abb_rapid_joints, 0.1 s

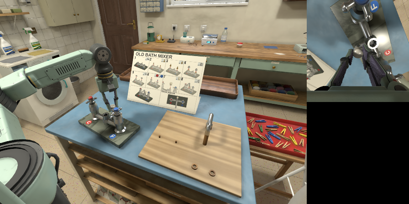R joints -74 100 78 104 77 99 96, 673 172 103, 0 0 -100, -78 62 0, 25. Torso joints 617. Base. Camera 216 -256 508, 76 35 -56, 40 -92 -4
MoveAbsJ [-74.4,99.8,77.9,104.4,77.3,98.9,96.2], vmax, fine, tool0;
g_MoveTo 24.9;
Set_torso [617.2];
Set_base [0.0,0.0,0.0];

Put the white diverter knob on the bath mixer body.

MoveAbsJ [-74.6,100.4,78.4,104.5,76.8,98.3,123.8], vmax, fine, tool0;
g_MoveTo 0.4;
Set_base [0.1,0.1,0.0];
